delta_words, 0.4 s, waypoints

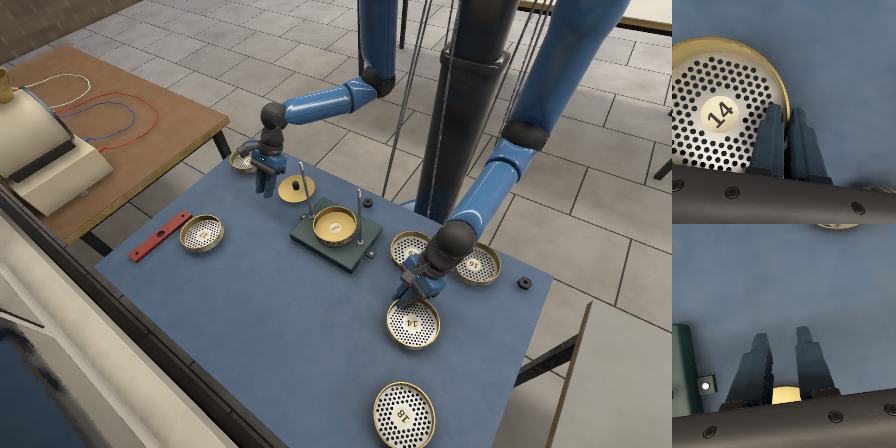R -270 714 651, -30 87 -40, -80 0 60, 24. L 102 767 318, -45 87 -21, -42 0 91, 9. Base. Camera 800, -6 81 59, 100 8 0

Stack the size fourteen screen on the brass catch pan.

L up 3 away 1 close 8 B500500500
